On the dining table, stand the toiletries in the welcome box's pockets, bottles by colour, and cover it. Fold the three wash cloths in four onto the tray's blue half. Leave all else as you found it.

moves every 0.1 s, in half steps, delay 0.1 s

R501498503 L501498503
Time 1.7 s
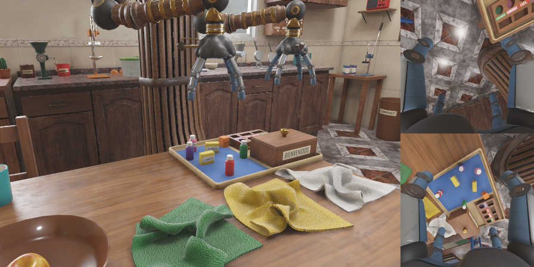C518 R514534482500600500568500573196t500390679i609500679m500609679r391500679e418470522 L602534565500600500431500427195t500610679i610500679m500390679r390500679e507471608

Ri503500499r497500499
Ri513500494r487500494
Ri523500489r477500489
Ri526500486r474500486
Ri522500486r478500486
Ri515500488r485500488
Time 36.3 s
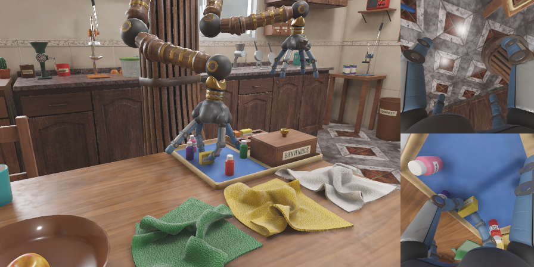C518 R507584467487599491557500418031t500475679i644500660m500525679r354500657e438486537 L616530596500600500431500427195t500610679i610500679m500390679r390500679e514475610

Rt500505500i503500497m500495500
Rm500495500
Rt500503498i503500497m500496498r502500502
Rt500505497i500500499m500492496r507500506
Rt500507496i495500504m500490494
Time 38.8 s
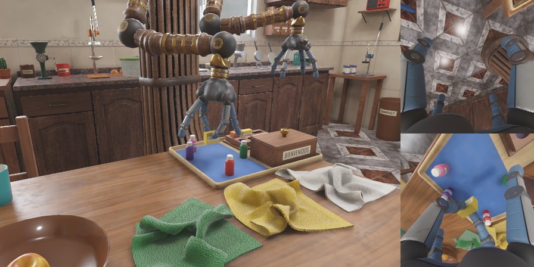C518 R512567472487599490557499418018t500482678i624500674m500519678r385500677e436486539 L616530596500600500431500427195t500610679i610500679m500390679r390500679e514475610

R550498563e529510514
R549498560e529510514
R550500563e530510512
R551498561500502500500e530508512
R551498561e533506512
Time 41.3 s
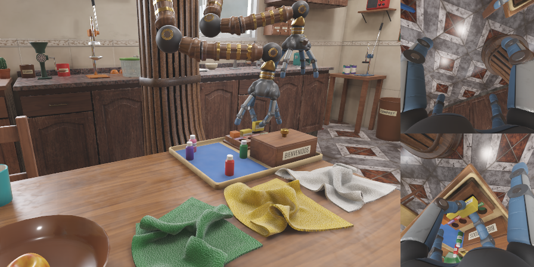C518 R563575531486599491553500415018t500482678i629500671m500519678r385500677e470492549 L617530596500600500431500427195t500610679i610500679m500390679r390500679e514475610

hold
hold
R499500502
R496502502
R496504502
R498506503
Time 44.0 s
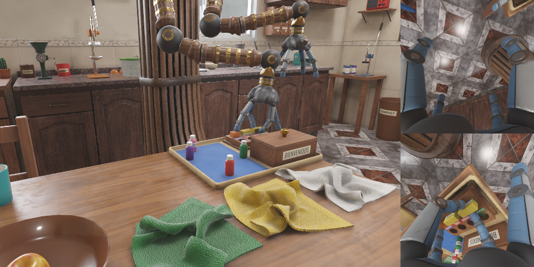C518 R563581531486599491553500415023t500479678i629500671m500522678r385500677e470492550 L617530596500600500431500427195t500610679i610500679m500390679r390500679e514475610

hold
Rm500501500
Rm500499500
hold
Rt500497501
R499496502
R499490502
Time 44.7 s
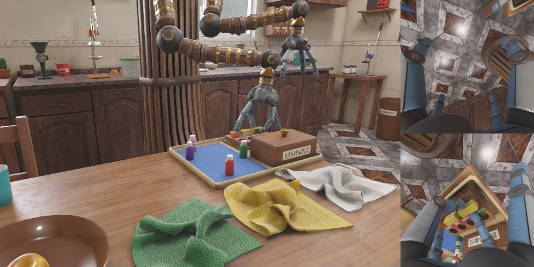C518 R563581531486599491553500415027t500477678i629500671m500523678r385500677e470492550 L617530596500600500431500427195t500610679i610500679m500390679r390500679e514475610

R499482502i503500498r494500497
R498472503i508500494m500501501r484500491e497496491
R498464503i511500492r483500491e496496488
R499458502i508500494r483500490
R499454502i506500495r486500491
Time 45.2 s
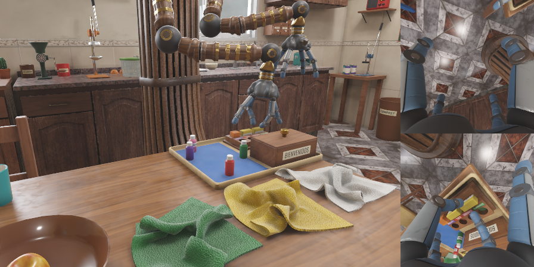C518 R562575531487599491554500416030t500475679i635500667m500524679r370500669e469492549 L617530596500600500431500427195t500610679i610500679m500390679r390500679e514475610

R498454499i505500496r488500490
R492460483500498500500i505500496r491500493
R482470462501496498500
R474482445502496497500i505500496r495500496e475494479
R470492436503496495500i505500496e473492476
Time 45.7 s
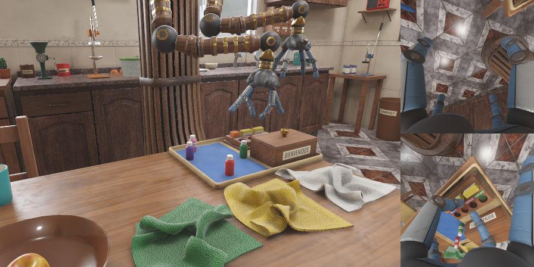C518 R560564525488599492555500417030t500475679i642500661m500524679r357500660e466492548 L617530596500600500431500427195t500610679i610500679m500390679r390500679e514475610

R469498433503494495500r498500498
R469498433503494495500
R469498433505494496500
R469498433503494495500
R469498433503494495500e479486470
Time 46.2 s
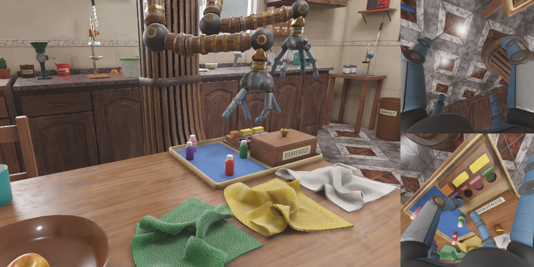C518 R552564506493600495560500420030t500475679i646500658m500524679r354500658e458490543 L616530596500600500431500427195t500610679i610500679m500390679r390500679e514475610

R469498433503494495500e482484465
R469498433503496495500e484484466
R469498433503496495500
R470500436502496497500
R474506441502494497500
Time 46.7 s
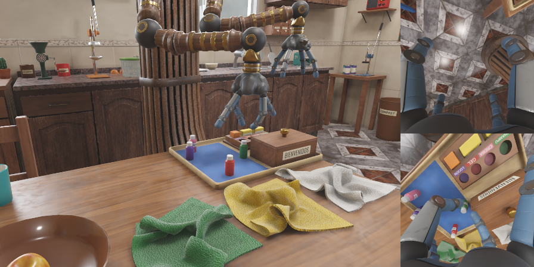C518 R543564487498600499564500423030t500475679i646500658m500524679r354500658e452487536 L616530596500600500431500427195t500610679i610500679m500390679r390500679e514475610

R480514457502496497500
R489520476
R496522495
R499524502
R500524504
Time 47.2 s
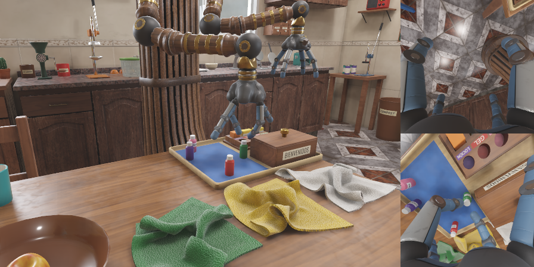C518 R540570478500600500565500424030t500475679i646500658m500524679r354500658e451485532 L616530596500600500431500427195t500610679i610500679m500390679r390500679e514475610

R501524503
R499522502e506496494
R499520502e504496493
R499514502e507496497
R500510504e507498497
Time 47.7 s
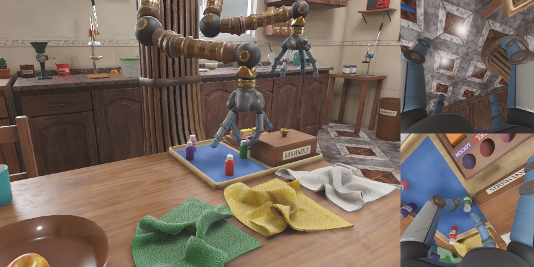C518 R540577478500600500565500424030t500475679i646500658m500524679r354500658e452485532 L616530596500600500431500427195t500610679i610500679m500390679r390500679e514475610

hold
R501500503
hold
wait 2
R497498505t500501500
Rt500502500m500497500
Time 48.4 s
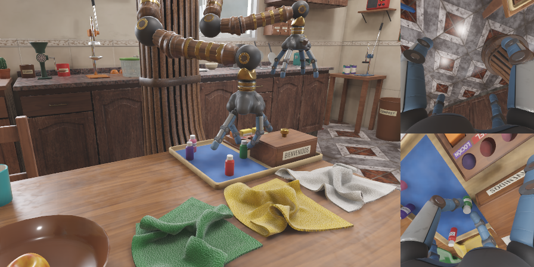C518 R540578478500600500565500424030t500475679i646500658m500524679r354500658e453485532 L616530596500600500431500427195t500610679i610500679m500390679r390500679e514475610

Rt500505500m500495500
hold
Rt500505500m500495500
Rt500505500m500495500
Rt500502499m500497498
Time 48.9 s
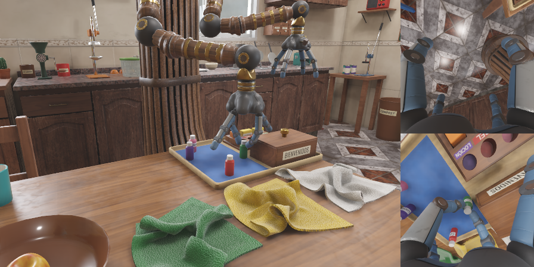C518 R540578479500600500565500424020t500480679i646500658m500520679r354500658e453485532 L616530596500600500431500427195t500610679i610500679m500390679r390500679e514475610

Rt500504498i496500503m500493496r504500503
R498498503t500507496i493500506m500489494r507500506
Ri492500506m500491495r508500506
Ri492500506r508500506
Rt500506497i492500506r508500506
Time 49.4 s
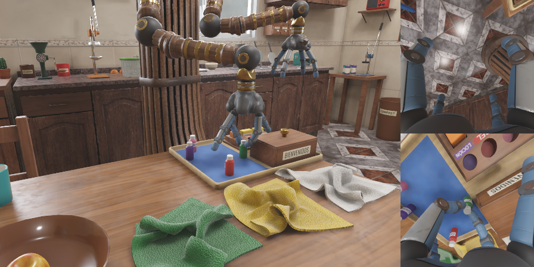C518 R539578479500600500565500424014t500483678i640500662m500517678r360500662e452485533 L616530596500600500431500427195t500610679i610500679m500390679r390500679e514475610

Ri492500505r508500505
Ri492500505r508500505
Ri492500505m500492496r508500505
Ri492500505r508500505
R501496503i492500505r509500505
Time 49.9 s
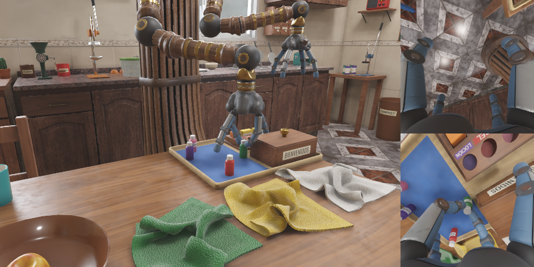C518 R539578479500600500565500424014t500483678i627500671m500517678r373500671e452485533 L616530596500600500431500427195t500610679i610500679m500390679r390500679e514475610

R501490503i491500504r509500504
R499482502
R498472503i495500502r505500502
R500462504
R500454504
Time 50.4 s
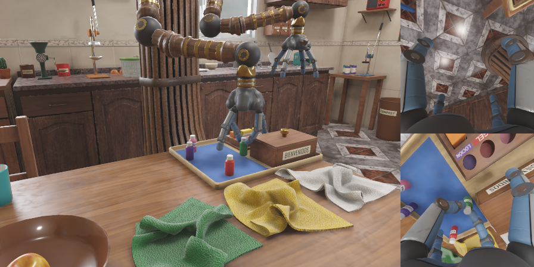C518 R539574479500600500565500424014t500483678i617500676m500517678r383500676e452485533 L616530596500600500431500427195t500610679i610500679m500390679r390500679e514475610

R499448502
R499444502
R501444506e495490485
R509452515e500490486
R518460528500498500500
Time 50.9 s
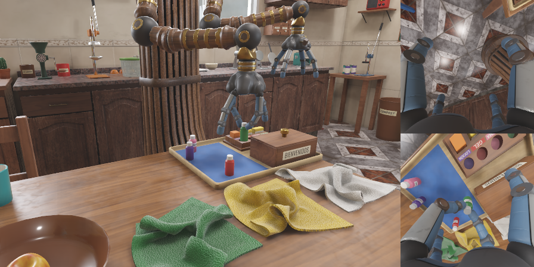C518 R540560479501600500565499424014t500483678i616500677m500517678r384500677e449484532 L616530596500600500431500427195t500610679i610500679m500390679r390500679e514475610

R531476544
R540490556500498500500
R544498561
R544498561500498500500e528502504
R542498560500498500500e528500501
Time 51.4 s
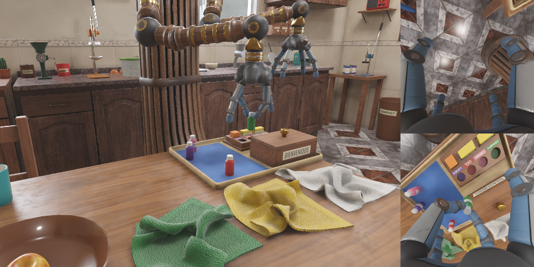C518 R548555491501600500566499425014t500483678i616500677m500517678r384500677e453486534 L617530596500600500431500427195t500610679i610500679m500390679r390500679e514475610

R540498559500498500500e528502504
R542500560e530502505
R542500560500496500500
R542498560
R542498560501498498500
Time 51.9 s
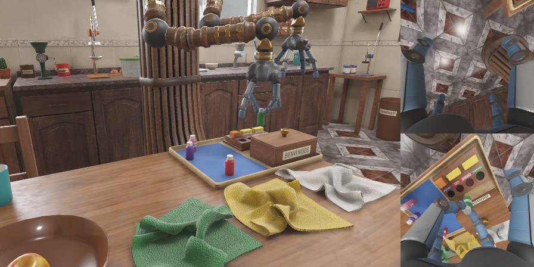C518 R560555506500600500568500427014t500483678i616500677m500517678r384500677e460487536 L616530596500600500431500427195t500610679i610500679m500390679r390500679e514475610

R542502558
R538510553500498500500
R524518537
R511522516e510498499
R501524506e504498498
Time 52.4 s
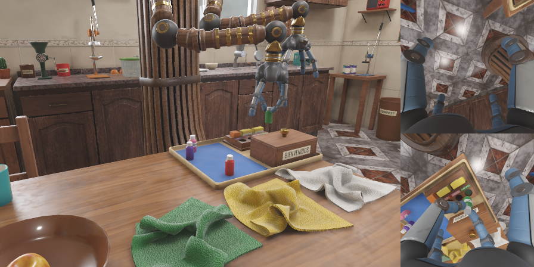C518 R571559520500600500569500428014t500483678i616500677m500517678r384500677e468487538 L617530596500600500431500427195t500610679i610500679m500390679r390500679e514475610

R498526503e503500499
R499526502
R499526502t500506496m501492496
R501522503
R500520504
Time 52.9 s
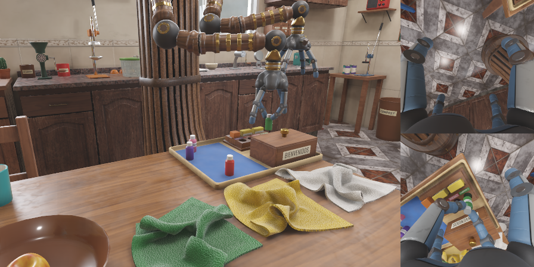C518 R571565520500600500569500428014t500483678i616500677m500517678r384500677e469487539 L616530596500600500431500427195t500610679i610500679m500390679r390500679e514475610

R501514503
R499508502
hold
hold
hold
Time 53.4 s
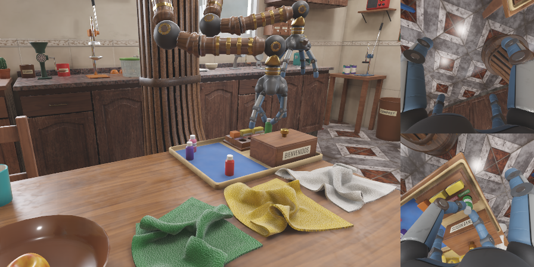C518 R571569521500600500569500428014t500483677i616500677m500517678r384500677e469488540 L616530596500600500431500427195t500610679i610500679m500390679r390500679e514475610

R501500503
R502502501
R502504501
R502506501
R501506503
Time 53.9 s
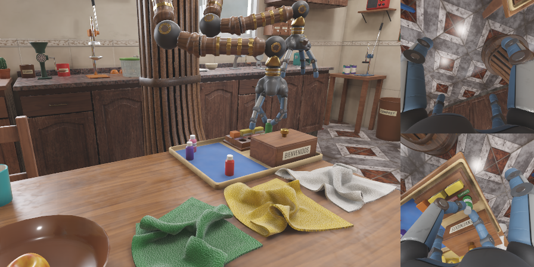C518 R572570520500600500569500428014t500483677i616500677m500517678r384500677e469488540 L617530596500600500431500427195t500610679i610500679m500390679r390500679e514475610

R501506503
R498506503
R499506502
R501506503
R501506503
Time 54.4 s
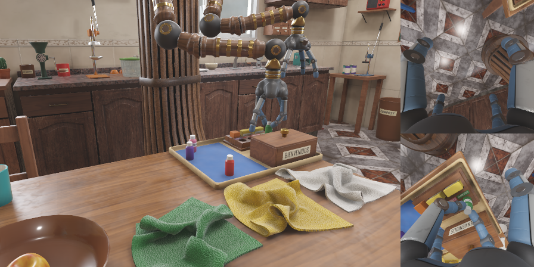C518 R572573520500600500569500428014t500483677i616500677m500517678r384500677e470488540 L616530596500600500431500427195t500610679i610500679m500390679r390500679e514475610

R499506502
R499506502
R498506503
R498506503
R499504502
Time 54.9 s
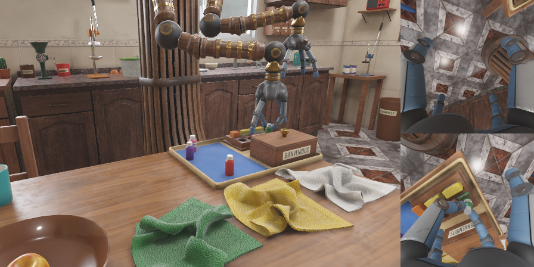C518 R572575520500600500569500428014t500483677i616500677m500517678r384500677e470488541 L617530596500600500431500427195t500610679i610500679m500390679r390500679e514475610

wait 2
Rt500504498m500494497
Rt500501499m500498499
Rt500499500m500501500
Rt500499500m500501500
Rt500498500m500502500
Rt500498500m500503500
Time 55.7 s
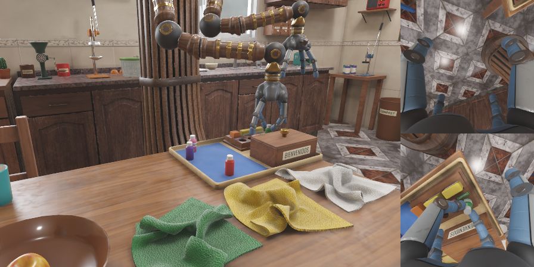C518 R572576520500600500569500428017t500482678i616500677m500518678r384500677e470488541 L616530596500600500431500427195t500610679i610500679m500390679r390500679e514475610

Rt500496500i502500499m500505500r498500499
Ri510500495r490500495
Rt500497500i517500491r480500489
Rt500498501i517500490m500502501
Ri516500489r485500490
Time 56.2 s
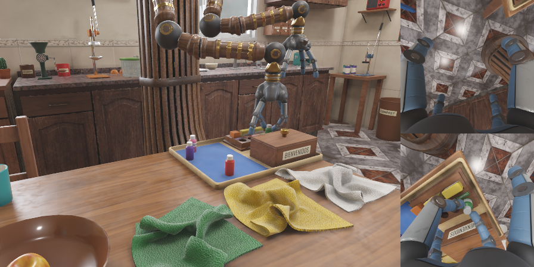C518 R572576520500600500569500428026t500477678i625500673m500523678r376500672e470488541 L617530596500600500431500427195t500610679i610500679m500390679r390500679e514475610

Rt500499501i514500490r488500491
Rr490500492
Ri506500495
Ri502500498r496500497
hold
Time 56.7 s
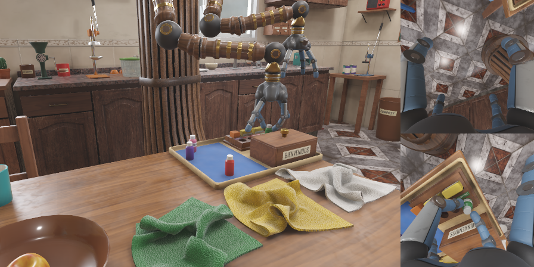C518 R572576520500600500569500428029t500476679i645500659m500524679r356500659e470488541 L617530596500600500431500427195t500610679i610500679m500390679r390500679e514475610

R501492503i504500496
R501484503
R499474502
R498468503e495494490
R494460501e493494488
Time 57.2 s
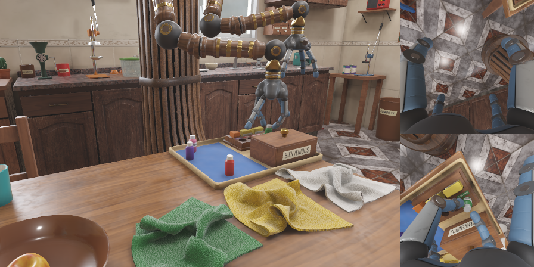C518 R572572520500600500569500428029t500476679i643500660m500524679r354500658e469488540 L617530596500600500431500427195t500610679i610500679m500390679r390500679e514475610

R488456497500500500500e488498492
R465466492e472506503
R441480484e454512513
R429490478
R422498476
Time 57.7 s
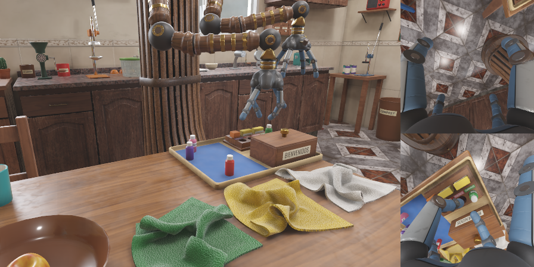C518 R564563518501600500569499428029t500476679i643500660m500524679r354500658e462490542 L617530596500600500431500427195t500610679i610500679m500390679r390500679e514475610

R422500476
R424502475e450508523
R422502476e450504518
R421500475e450502515
R422500476e449500510
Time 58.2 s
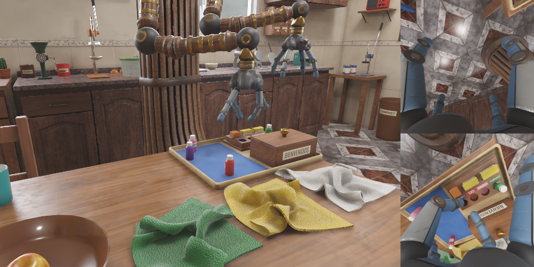C518 R544563511501600500569499428029t500476679i643500660m500524679r354500658e446493551 L616530596500600500431500427195t500610679i610500679m500390679r390500679e514475610

R421502475e447494504
R421500475
R424500477
R425500476e434474470
R425500476e421456445
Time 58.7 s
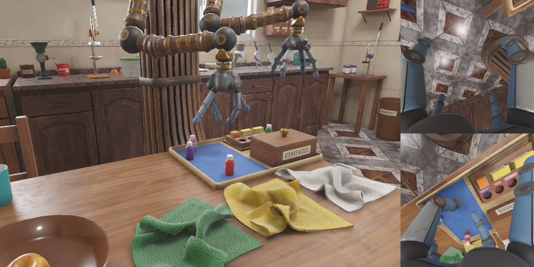C518 R522564503501600500569499428029t500476679i643500660m500524679r354500658e430492554 L616530596500600500431500427195t500610679i610500679m500390679r390500679e514475610

R422500476e418444438
R422500476e422438440
R425502476e428436442
R430506479e437436446
R452514486e460448455
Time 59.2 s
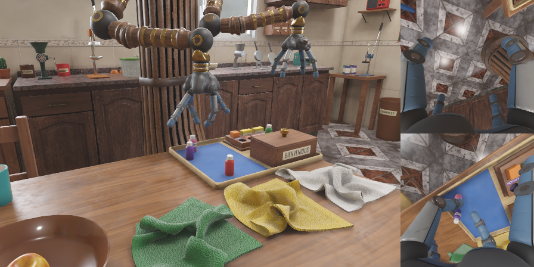C518 R501564496500600499569499428029t500476679i643500660m500524679r354500658e407477539 L616530596500600500431500427195t500610679i610500679m500390679r390500679e514475610

R477522492e487476475
R491526499e504498493
R496526502
R501526503
R501526503
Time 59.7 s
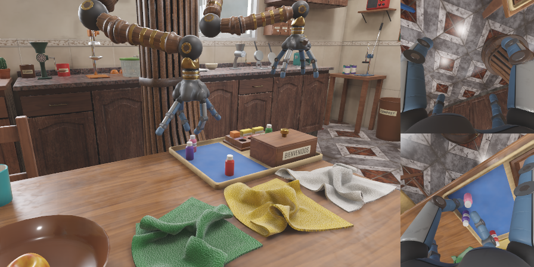C518 R494571494500600500569500428029t500476679i643500660m500524679r354500658e402470534 L617530596500600500431500427195t500610679i610500679m500390679r390500679e515475610

R501522503
R499518502
R501512503
R501508503
hold
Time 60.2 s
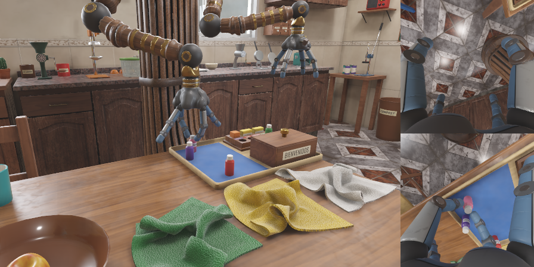C518 R494577494501600500569500428029t500476679i643500660m500524679r354500658e404472535 L616530596500600500431500427195t500610679i610500679m500390679r390500679e515475610

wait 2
R499498502
R500498500t500503500i503500497m500497500
Rt500505500m500495500
Rt500505500m500494500
Rt500505500m500494500
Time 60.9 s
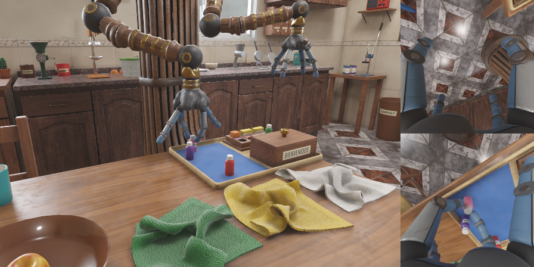C518 R494578493500600500569500428025t500478679i642500661m500522679r354500658e404472534 L616530596500600500431500427195t500610679i610500679m500390679r390500679e515475610

Rt500502499m500497498
Rt500505498i502500498m500492496r502500502
Rt500508496i497500502m500489494r507500506
Ri494500505r509500507
Ri493500505r509500507
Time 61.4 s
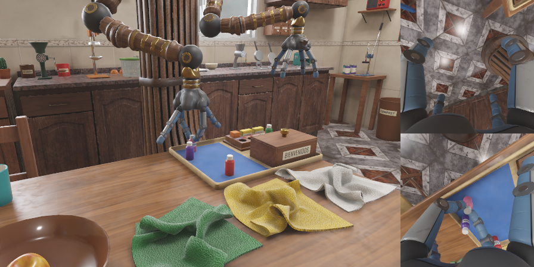C518 R494578493500600500569500428015t500483678i640500663m500517678r356500659e404472534 L616530596500600500431500427195t500610679i610500679m500390679r390500679e515475610

Ri495500503r508500506
Ri496500503r508500506
Ri493500504r508500505
Ri493500504r508500505
Ri496500502r507500504
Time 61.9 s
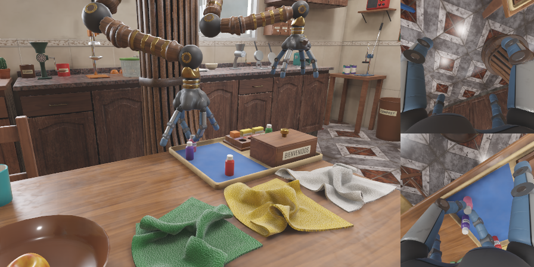C518 R494578493500600500569500428014t500483678i630500670m500517678r369500670e404472534 L616530596500600500431500427195t500610679i610500679m500390679r390500679e515475610

Ri495500502r508500504
Ri495500503
R501492503i494500503r506500503
R501484503i494500503r506500502
R499474502i497500501m500491496r505500502
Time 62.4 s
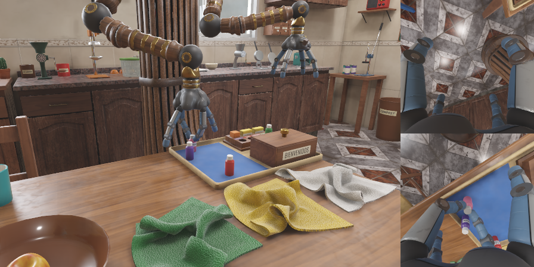C518 R494577493501600500569500428014t500483678i621500675m500517678r380500675e404472534 L616530596500600500431500427195t500610679i610500679m500390679r390500679e515475610

R499464502i497500501
R501454503
R500450504
R501448503
R501446503
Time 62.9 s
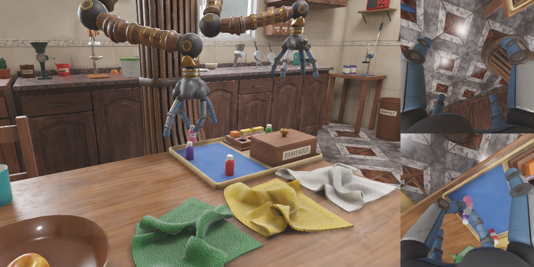C518 R494567493501600500569499428014t500483678i616500677m500517679r385500677e401470533 L616530596500600500431500427195t500610679i610500679m500390679r390500679e515475610

R510450506
R522456510
R541472514
R558488521
R566498523
